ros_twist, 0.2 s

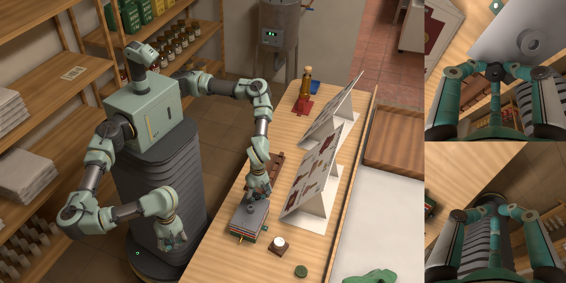R 432 -352 181, 0 0 -100, -90 -45 0, 14, tips 0 -15 147, 13 8 147, -13 8 146. L 535 50 101, 0 0 -100, -9 -100 0, 31, tips 0 24 146, 21 -12 146, -21 -11 145. Base. Camera 1000 -807 1278, -46 58 -67, 81 58 -5

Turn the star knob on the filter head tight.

right_twist: {linear: {x: 0.000, y: 0.000, z: 0.000}, angular: {x: 0.00, y: 0.00, z: 0.00}}
right_gripper: {position: 0.014}
right_thumb: {thumb_x: 0.000, thumb_y: 0.000, thumb_z: 0.000}
right_index: {index_x: 0.000, index_y: 0.000, index_z: 0.000}
right_middle: {middle_x: 0.000, middle_y: 0.000, middle_z: 0.000}
left_twist: {linear: {x: 0.001, y: -0.001, z: 0.002}, angular: {x: 0.00, y: 0.01, z: -2.14}}
left_gripper: {position: 0.016}
left_thumb: {thumb_x: 0.000, thumb_y: 0.000, thumb_z: 0.000}
left_index: {index_x: 0.000, index_y: 0.000, index_z: 0.000}
left_middle: {middle_x: 0.000, middle_y: 0.000, middle_z: 0.000}
cmd_vel: {linear: {x: 0.000, y: 0.000}, angular: {z: 0.00}}
